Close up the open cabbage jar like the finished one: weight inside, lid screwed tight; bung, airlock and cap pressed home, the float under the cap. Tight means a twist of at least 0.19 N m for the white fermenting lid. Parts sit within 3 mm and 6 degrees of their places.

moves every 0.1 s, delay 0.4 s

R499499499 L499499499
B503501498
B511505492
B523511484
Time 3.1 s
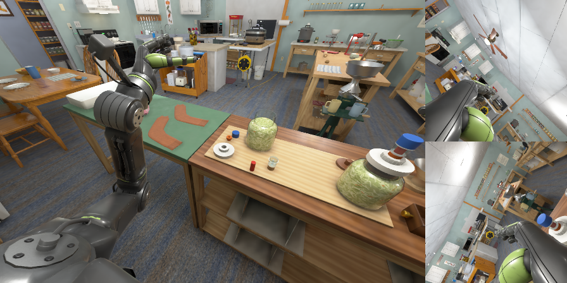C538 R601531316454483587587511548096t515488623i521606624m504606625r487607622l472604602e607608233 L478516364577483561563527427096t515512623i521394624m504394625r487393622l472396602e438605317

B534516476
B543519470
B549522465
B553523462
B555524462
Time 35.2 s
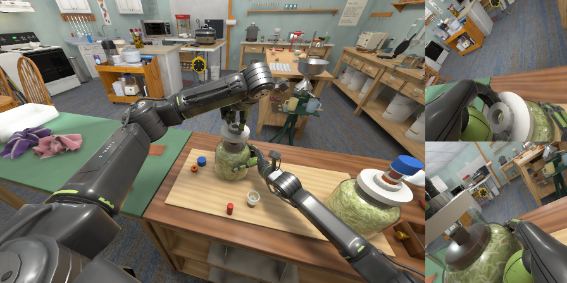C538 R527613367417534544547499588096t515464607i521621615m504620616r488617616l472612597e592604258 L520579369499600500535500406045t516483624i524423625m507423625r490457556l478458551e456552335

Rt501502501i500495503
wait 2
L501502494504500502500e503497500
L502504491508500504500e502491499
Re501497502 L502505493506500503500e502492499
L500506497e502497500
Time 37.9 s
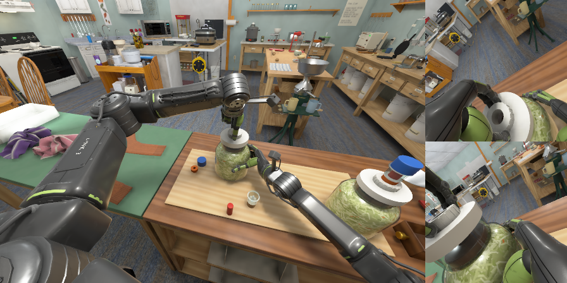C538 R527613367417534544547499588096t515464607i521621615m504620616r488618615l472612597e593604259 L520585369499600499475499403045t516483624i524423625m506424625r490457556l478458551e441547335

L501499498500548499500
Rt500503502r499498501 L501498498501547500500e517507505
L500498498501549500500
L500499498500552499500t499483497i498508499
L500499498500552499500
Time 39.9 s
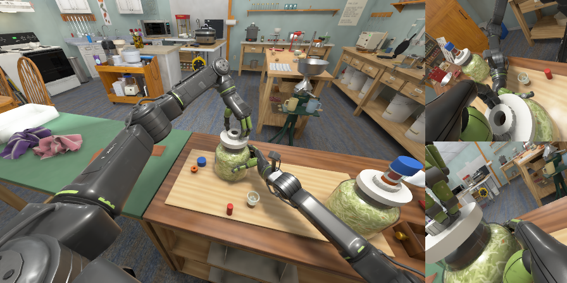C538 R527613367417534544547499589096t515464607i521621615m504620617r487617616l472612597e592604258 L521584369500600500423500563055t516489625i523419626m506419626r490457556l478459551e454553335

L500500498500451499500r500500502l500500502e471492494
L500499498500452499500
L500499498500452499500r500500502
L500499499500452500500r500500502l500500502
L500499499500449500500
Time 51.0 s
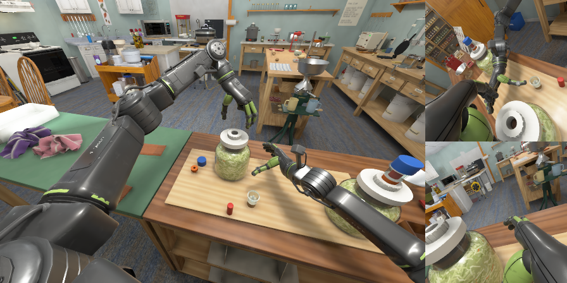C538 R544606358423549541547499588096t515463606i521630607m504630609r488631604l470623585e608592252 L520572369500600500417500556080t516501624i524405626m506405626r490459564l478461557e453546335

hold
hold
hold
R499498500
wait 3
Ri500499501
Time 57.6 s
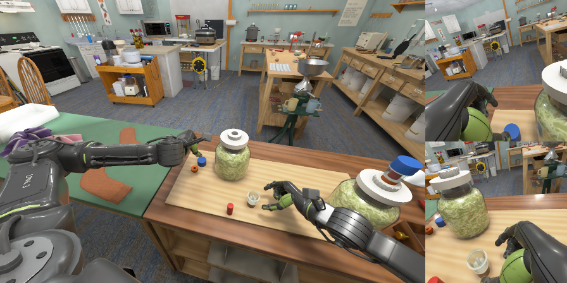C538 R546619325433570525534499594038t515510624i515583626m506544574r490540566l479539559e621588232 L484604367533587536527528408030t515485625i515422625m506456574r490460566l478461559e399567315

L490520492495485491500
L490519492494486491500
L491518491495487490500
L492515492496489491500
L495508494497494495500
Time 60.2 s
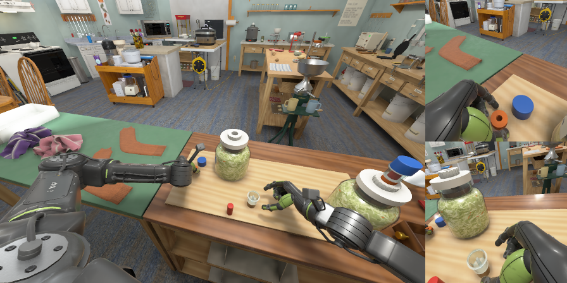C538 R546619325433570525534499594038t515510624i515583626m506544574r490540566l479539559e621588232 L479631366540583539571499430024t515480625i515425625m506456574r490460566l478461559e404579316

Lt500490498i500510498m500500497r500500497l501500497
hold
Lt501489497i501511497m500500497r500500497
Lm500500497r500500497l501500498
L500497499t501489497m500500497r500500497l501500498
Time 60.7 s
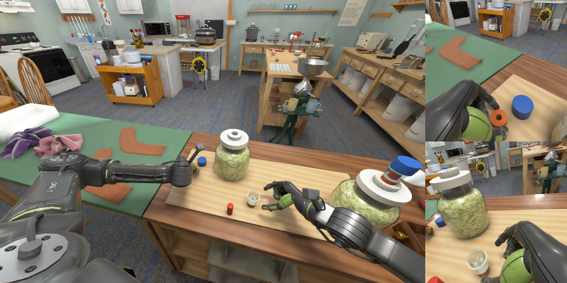C538 R546619325433570525534499594038t515510624i515583626m506544574r490540566l479539559e621588232 L479631366540583539571499430016t515475625i516431626m506456574r490460566l478461559e404579316

L501490499i502511498m500500497r500500497l500500498
L502482498500501501500m500500497r500500497l500500498
L505473496499504501500t501488497m500500497l500500498
L507465495499507501500i501512497m500500497r500499497l500499498
L510455495500510501500m500500497l500499498
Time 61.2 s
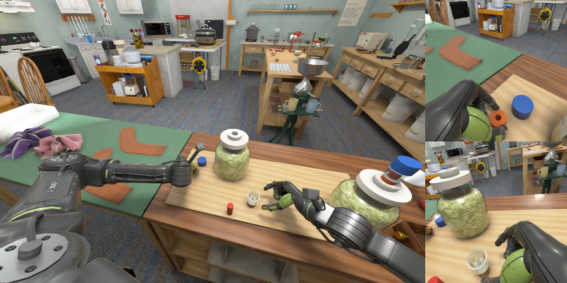C538 R546619325433570525534499594038t515510624i515583626m506544574r490540566l479539559e621588232 L479631366540583539571499430014t515473624i515432625m506456569r490460561l479461555e404579316

L513449497500511500500e498480504
L515447500500511500500m500499498r499499499l500499499e500480506
L516448502500512500500e505480507
R500499499 L519449502500512500500
L522449504501512500500r500498499
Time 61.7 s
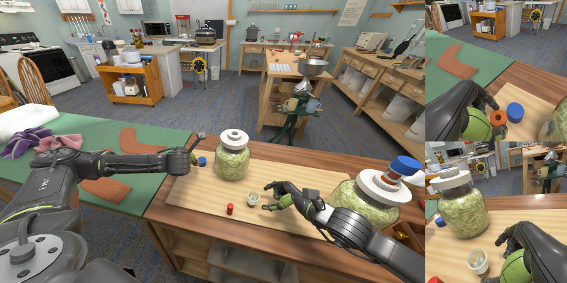C538 R546619325432570525534499594038t515510624i515583626m506544574r490540566l479539559e621588232 L482615364542584535564500423014t515473624i515432625m506456564r490460557l479460552e403574317

L527453505501512500500
L533458506501513499500
L540468506500514499500
L543480506500513499500
L541493505501511499500e527496513
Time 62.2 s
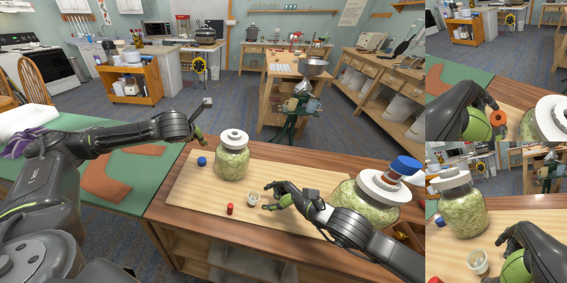C538 R546619325433570525534499594038t515510624i515583626m506544574r490540566l479539559e621588232 L492588365548584525546500411014t515473624i515432625m506455562r490458556l478459551e406564321

L533502504500508499500e521500509
L524506502500506499500
L516507501500504499500
L507503500
hold
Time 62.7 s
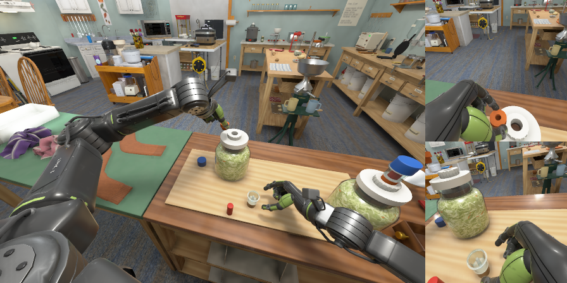C538 R546619325433570525534499594038t515510624i515583626m506544574r490540566l479539559e620588232 L512574368553584513524500403014t515473624i515432625m506455562r490457556l478459551e420560330

hold
hold
L500503498501500501500
L500506498
L500507498
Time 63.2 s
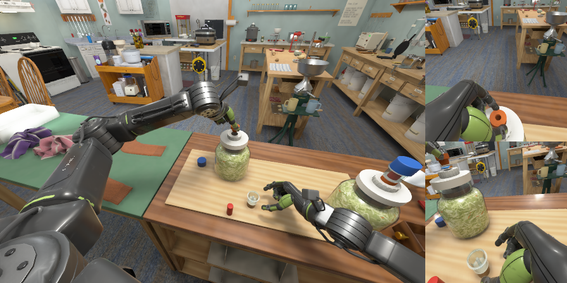C538 R546619325432570525534499594038t515510624i515583626m506544574r490540566l479539559e620588232 L520577369555583509518500402014t515473624i515432625m506455562r490457556l478459551e425562331

L500506499
L500505499
L500503499t500489498
hold
L499500498
hold
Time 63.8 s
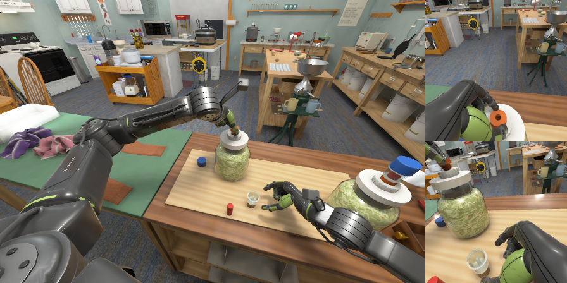C538 R546619325432570525534499594038t515510624i515583626m506544574r490540566l479539559e620588232 L520580369554583510518500402014t515473624i515432625m506455562r490457556l478459551e425563331

hold
L500502499t501490497i502511497
L500506499t501490498i502510498
L500508499
L500507499t501487497i501512497
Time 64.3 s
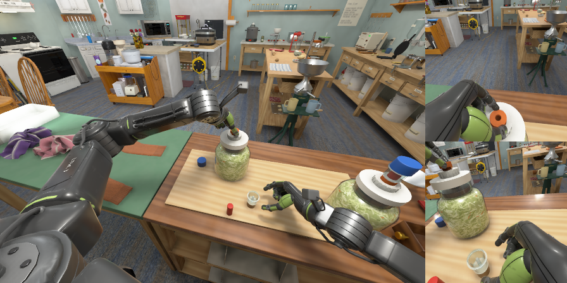C538 R546619325432570525534499594038t515510624i515583626m506544574r490540566l479539559e620588232 L520581369554583510518500402015t514474625i515432625m506455562r490457556l478459551e425564331

L500508499i501513497
hold
L501507500
Lt499489497
L501506500
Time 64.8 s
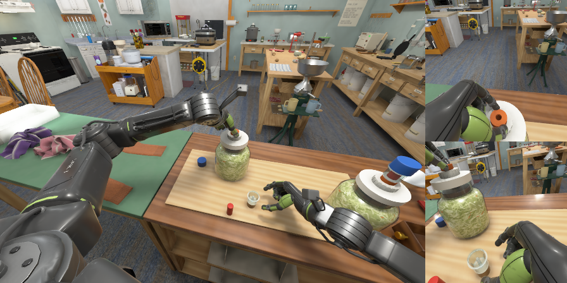C538 R546619325433570525534499594038t515510624i515583626m506544574r490540566l479539559e621588232 L520583369555583510517501402015t516473624i516432626m506455562r490457556l478459551e424565331

L501502500
L501497499t498487497
L501496499
L500496498
hold
Lt503488498i502512497
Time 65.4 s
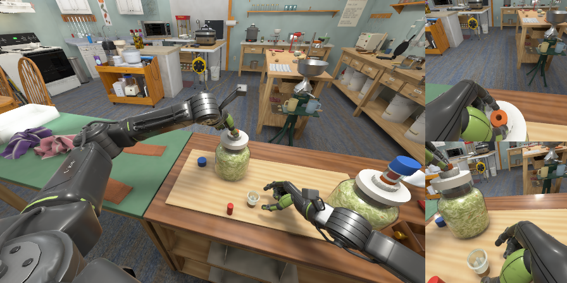C538 R546619325432570525534499594038t515510624i515583626m506544574r490540566l479539559e621588233 L520583370555583510517500402015t516474624i515433625m506455562r490457556l478459551e425565331

hold
Lt503489498i502511497
Lt501490498i501510498
Lt501491498i501508498
Lt500494499i500506499
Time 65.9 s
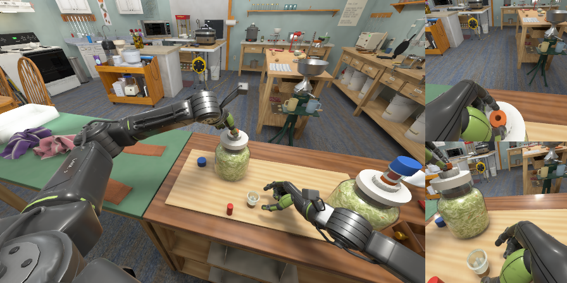C538 R546619325433570525534499594038t515510624i515583626m506544574r490540566l479539559e620588232 L520582369554583510518500402015t514474624i515433626m506455562r490457556l478459551e425564331

L500501499t500498500i500502500
L500502499t500501500i500499500
Lt501503500i501497500
L499498499t501505500i501496500
Lt500506500i500495500m500501505r500502504l500500503
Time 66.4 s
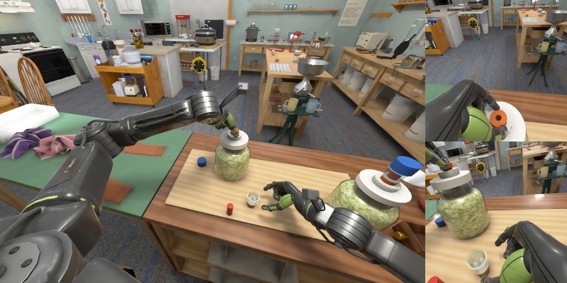C538 R546619325432570525534499594038t515510624i515583626m506544574r490540566l479539559e620588232 L520582369554583510518500402015t514474625i515432626m506455562r490457556l478459551e425564331

L500497499t500504500i499498500m500501506r500501504l500501503
Lt500501500m500500506r500502507l501502506
L500498499m500500506
Lt500499500m500500506r500500503l500500503
Lm500500502r500500502l500500502
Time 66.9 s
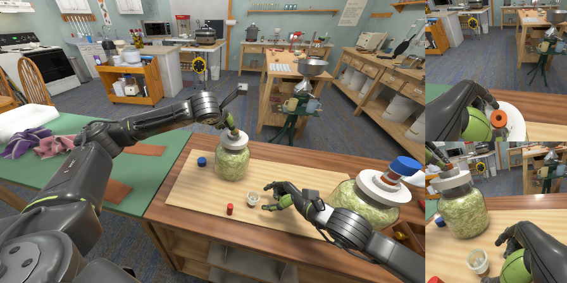C538 R546619325432570525534499594038t515510624i515583626m506544574r490540566l479539559e620588232 L520583369554583510518500402023t515480625i516427626m506456565r490458558l478459553e425565331

Lt500493500i500507500m500500502r500500503l500500502
hold
Lm500500502
Lt500496499i500506499
Lt501492497i501510497m500500498r500500497l501500498
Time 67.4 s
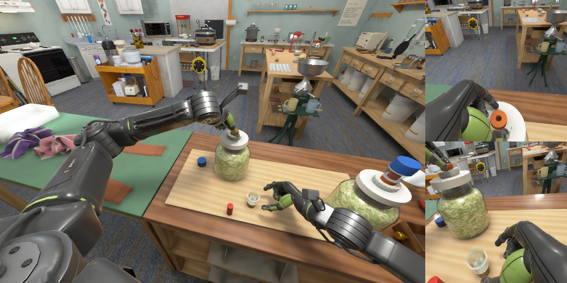C538 R546619325432570525534499594038t515510624i515583626m506544574r490540566l479539559e620588232 L520582369554583510518500402023t515479625i515427626m506456572r490459564l478461558e425565331

Lt501492498m500500497
Lt501494498i501507498m500500497r500500497l501500497
Lt501490498i502510498m500500497r500500497
Lt501488497i502511497m500500497r500500497l500500498
Lm500500497r500500497l500500498
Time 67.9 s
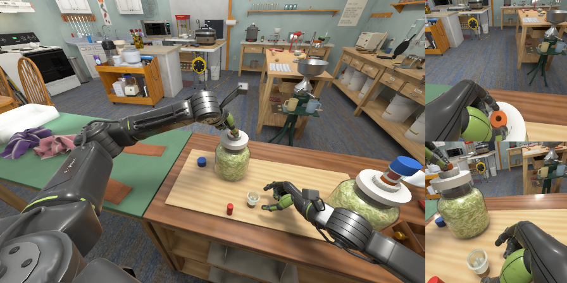C538 R546619325432570525534499594038t515510624i515583626m506544574r490540566l479539559e620588232 L520582369554583510518500402015t515475624i515433626m506456574r490460566l479461559e425565331

Lm500500497r500500497l500500498
Lt501487497i501513496m500500497l500499498
L500500499t501485497i502515496m500500497r500499497l500499498
L500501499t501484496m500500497l500499498
L499505498i502515496l500499498
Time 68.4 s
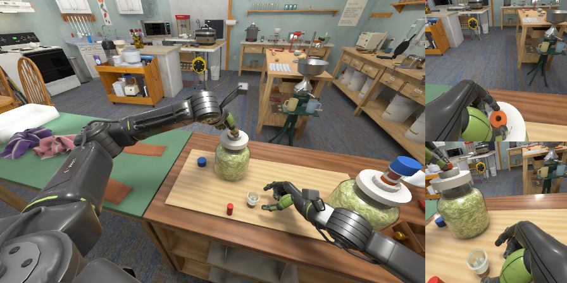C538 R546619325432570525534499594038t515510624i515583626m506544574r490540566l479539559e620588232 L520582369554583510518500402014t515474624i516433625m507456568r490460560l479460555e425564331

L499508498m500499498r500499499
L499508499t500487497i501514496l500499499
Lt500486496i502516495r499499499
hold
hold
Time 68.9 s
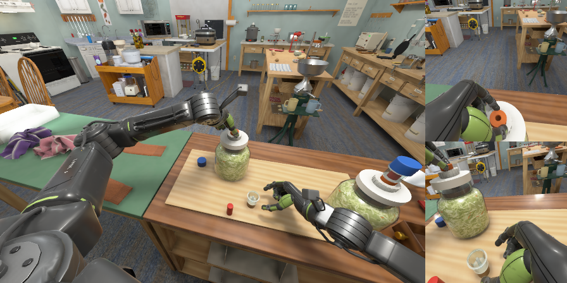C538 R546619325432570525534499594038t515510624i515583626m506544574r490540566l479539559e620588232 L520583369555583511518501402014t516473624i516433625m507456564r490459557l478459552e424565331

L500501499
L500497499
L500496498
L499496498
Lt500490498i501511497r500499499
Lt500488498i501512497
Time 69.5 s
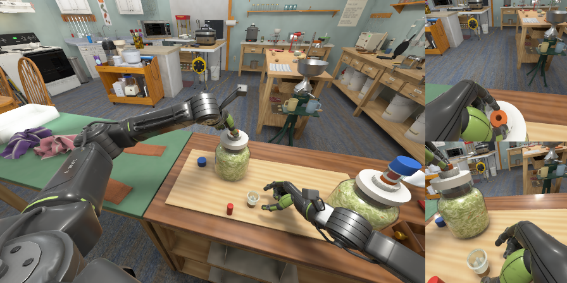C538 R546619325432570525534500594038t515510624i515583626m506544574r490540566l479539559e620588232 L520583369554583510517500402014t516474624i516433625m507455563r490458556l478458551e424565331

Lt500487497i501514496
Lt501485496i502516495
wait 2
R493505501 Li502516496
R487512503
R483515504
R484515504 Lt501487497
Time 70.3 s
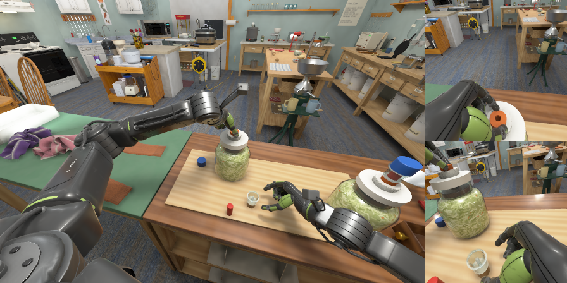C538 R546619325432570525534499594038t515510624i515583626m506544574r490540566l479539559e620588232 L520583369554583510518500402014t515473624i515433625m507455563r490457556l478458551e425565331

R486511504 Lt500488497i502514496
R490508503 Lt500489497i502513496
R494504501 Lt500490498i502512497
R498501499
Lt501489497
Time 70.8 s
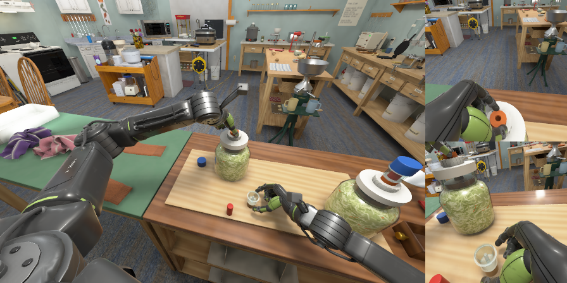C538 R539627327432570524534500594038t515510624i515583626m506544574r490540566l479539559e615595236 L520583369554583510518500402014t515474624i515433626m507455563r490457556l478458551e425565331

hold
Rt500508500i500494500 Lt500492498i501509498
Rt500514500i500488500 Lt500497500i500503500
Ri500488500 Lt500501500i500499500
Rt500501500i500498500 Lt500503500i500497500
Rt500505499i500494499m500500499r500500499l500500499 Lt500505500i500495500
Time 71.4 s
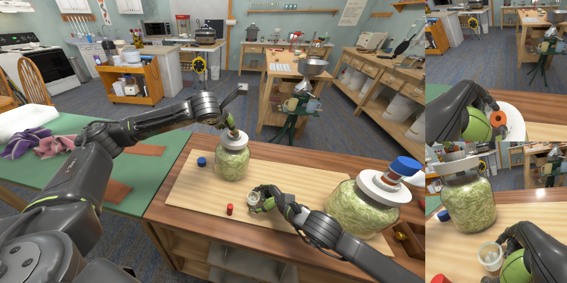C538 R537628328432570525534500594038t515510624i515583626m506544574r490540566l479539559e614597237 L520583369554583510518500402015t515474624i515433626m507455563r490457556l478458551e425565331

Rt501510498i501489498m500500497r500500497l500500497 Lt500509500i500491499m500501505r500502504l501502503
Rt501514497i501486497 Lt500507500i500494500m500502507r500501503l500501503
Rm500500497r500500497 Lt500504500m500501509r500502507l501502505
Rt501512497i501488497m500500497r500500497l501501497 Lr500501504l500501503
Rm500500497 Lm500499504
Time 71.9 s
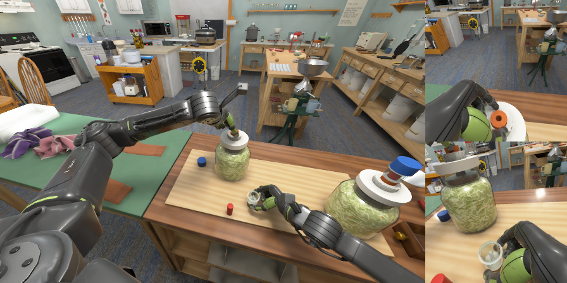C538 R537628328433570525534500594020t515523624i515571625m506544574r490540566l479539559e614597237 L520582369554583510518501402021t515478624i515428626m507455563r490457556l478458551e425565331

Rm500500497r500500497 Lr500500502l500500502
Rm500500497r500501497l500500498 Lr500500502
R500498499 L500497499r500500502
R500492499m500500497r500501497l500500498 L497490498r500500502l501500502e497493500
R500485499 L491483496r500500502
R500476502 L479487491503496502500
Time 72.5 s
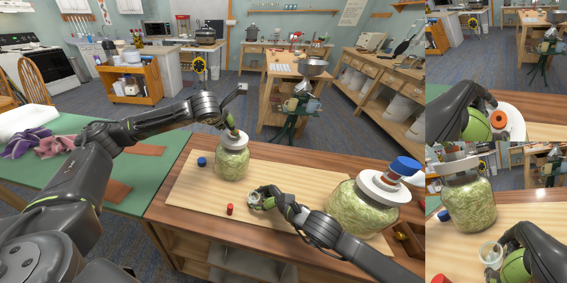C538 R537628328433570525534500594017t515524624i515569625m506544568r490540561l479540554e614597237 L520582369554583510518500402029t515484624i515423626m507456573r490460563l478461556e425565331

R498468506500501500500t500512498m500501498r500501499l500501499e504484515 L467496487505491504500
R495460513500503500500 L461510487506487505500
R493455518499504500500 L460522490505486504500
R493452522499505499500 L464532495504486503500
R493453523499506499500 L469538500502487501500e482511488
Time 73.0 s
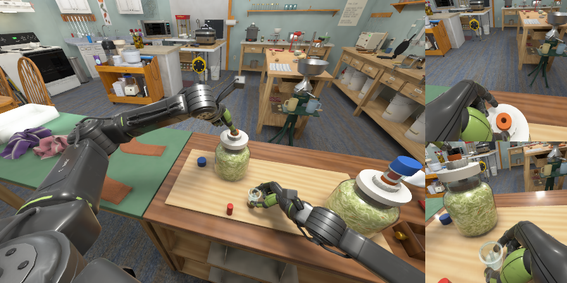C538 R537620329432569525534499594017t515524624i515569625m506544564r490541557l479540552e615592240 L514578367552584515522504402029t515484624i515423626m507456574r490460566l479461559e419562329

R492453524500506500500 L474542503501487500500e487512490
R492454525500507500500 L478543506500488499500
R491456527500507500500 L481545508499489497500
R489458528500507500500 L483543510499490496500
R487462531500508500500 L485539511498491495500
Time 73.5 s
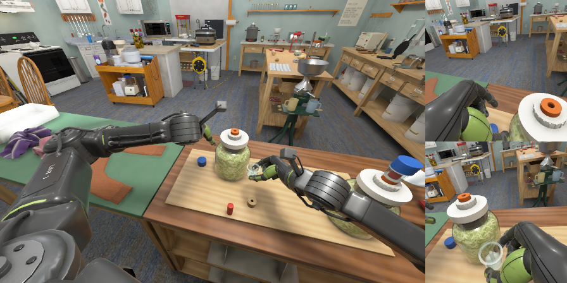C538 R535599339435570529541501591018t514524624i515569625m506545563r490542556l478541551e613583254 L496590365543585531542512410029t515484624i515423626m507456574r490460566l479461559e410566324

R486467534501509500500 L487533511497493495500
R486478533502509500500 L489526510497495495500e496503496
R487489528502508500500 L492518507497497496500e496501497
R489498521502506500500 L496507503498498497500
R493501514502505500500
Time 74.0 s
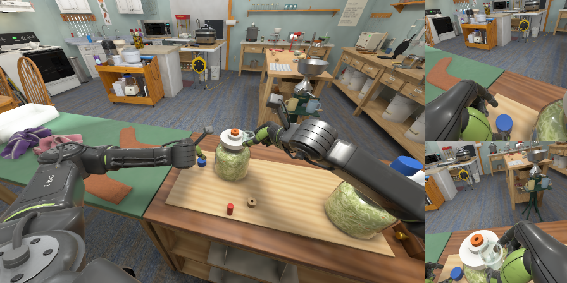C538 R529576355439570537553501585018t514524624i515569625m506545563r490542556l478541551e602570271 L486614370541583538560507420029t515484624i515423626m507456574r490460566l479461559e406574319

R497501507
hold
hold
L501499499
hold
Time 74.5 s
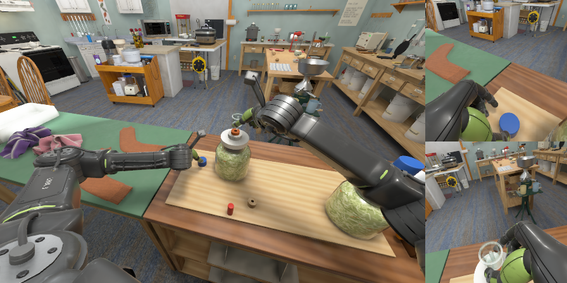C538 R523571370444569546564499577018t514524624i515569625m506545563r490542556l478541551e588565281 L482622374544582537565499424029t515484624i515423626m507456574r490460566l479461559e404575317

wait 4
R500501498
R499504498 L501498499
R499505498
R500505498
R501504499
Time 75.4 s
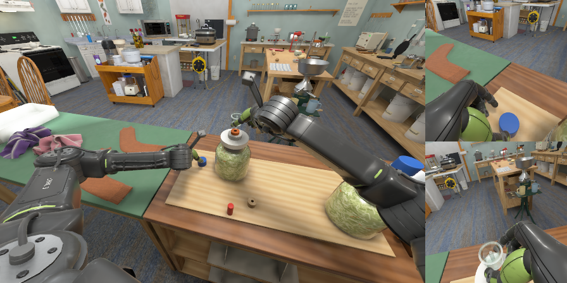C538 R523571370445569547564499577018t514524624i515569625m506545563r490542556l478541551e588565281 L482622374544582537565499424029t515484624i515423626m507456574r490460566l479461559e404575317

R501503499500500501500
hold
R501500498500500500500
hold
hold
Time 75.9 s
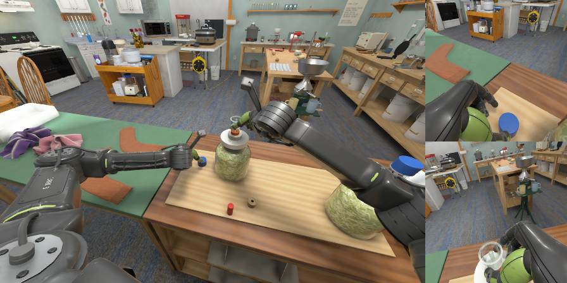C538 R522574370444569547564499577018t514524624i515569625m506545563r490542556l478541551e588567281 L483622374544582537565499424029t515484624i515423626m507456574r490460566l479461559e404575317

hold
hold
hold
R501498498
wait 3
R500503498t502516496i503485496r499501499l500501500
R500507498t502517496i503484496
R501508498t502518496i502483496
R501507499t502518495i502482495
R501508499
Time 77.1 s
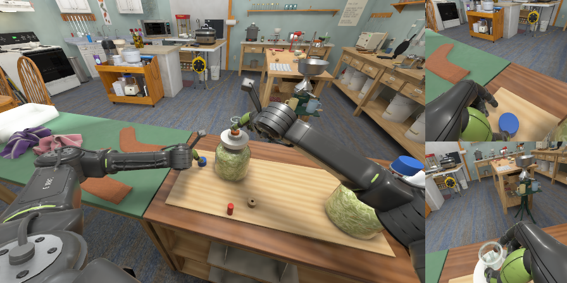C538 R522575370444569547564500577018t514524624i515569625m506545563r490542556l478541551e588567281 L483622374544582537565499424029t515484624i515423626m507456574r490460566l479461559e404575317

R500508498t502516496i502483496
hold
R501505499
hold
hold
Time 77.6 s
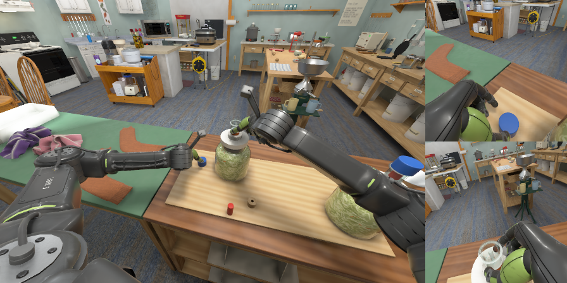C538 R522579370444568547564499577017t516525624i516569625m506545563r490543556l478542551e589569280 L483622374544582537565499424029t515484624i515423626m507456574r490460566l479461559e404575317

R500500499t499515497i502484496
R500496499t499514497
R500496499 L501499499
R501496499i502485496
Rt501513497i501487497
hold
Rt502512497i502488497
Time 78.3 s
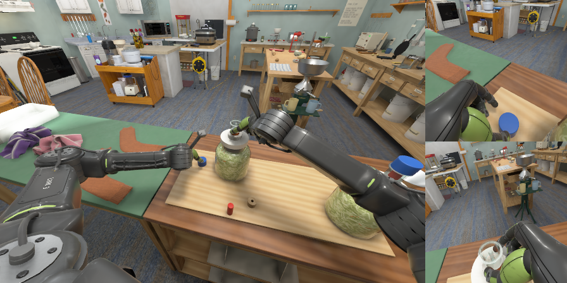C538 R522578370444569546564500577018t515525624i515569625m506545563r490543556l478542551e589569280 L483622374544582537565499424029t515484624i515423626m507456574r490460566l479461559e404575317

R501497498t502511498i502489498
Rt502510498i502490498
hold
Rt501508498i501492498
Rt500503500i500497500
Rt500499500i500501500
Rt500497500i500503500
Rt501495500i501505500
Rt501488500i500512500m500499505r500498504l501498503
Rt501490500i500510500m500498507r500499504l500499503
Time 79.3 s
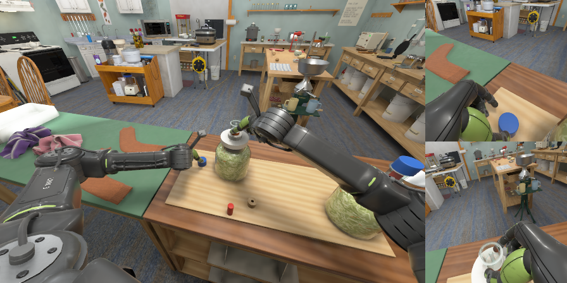C539 R522578370444569547564500577019t513523625i515570626m506545563r490543556l478542551e589569280 L483622374544582537565499424029t515484624i515423626m507456574r490460566l479461559e404575317

Rm500498508r500498507l501498505
Rm500500506l500499503
Rm500501504r500500504
R501498498r500500502l500500502
R503490496r500500502
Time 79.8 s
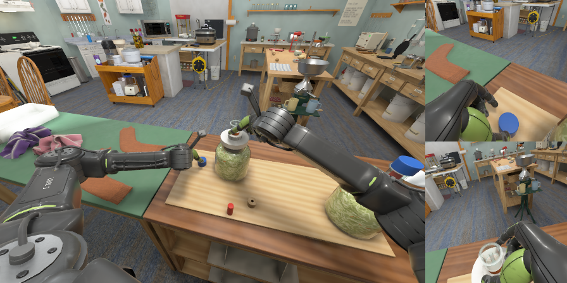C538 R522578370444569547564499577036t514512625i515582626m506543569r490541559l478541554e589569280 L483622374544582537565499424029t515484624i515423626m507456574r490460566l479461559e404575317

R507482492t500501500m500500501
R512479485500500497500r500500501l501500502
R515483478500499494500r500500501
R513498469500496490500
R509514462501493487500
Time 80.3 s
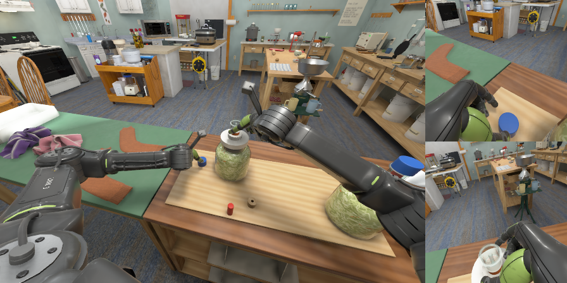C538 R524574369444569547564500577038t515511624i515583626m506544574r490540565l478540558e590567280 L483622374544582537565499424029t515484624i515423626m507456574r490460566l479461559e405575317

R503525460501490487500
R498530461500488489500
R495532464498486493500
R493534466497485495500
R493535468496484497500
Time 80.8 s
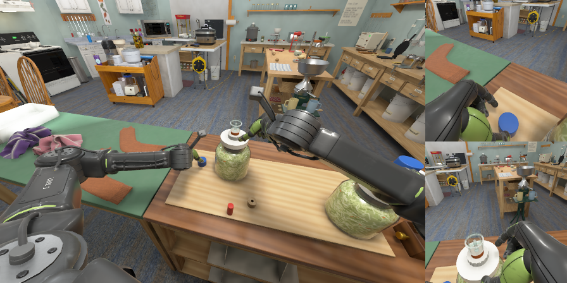C538 R529575354453577544557489581037t515511624i515583626m506544574r490540566l479539559e598564275 L483622374544582537565499424029t515484624i515423626m507456574r490460566l479461559e404575317

R493536469496483499500
R494536471495483500500
R495535473494484501500
R496532475494485502500
R497528478495486503500
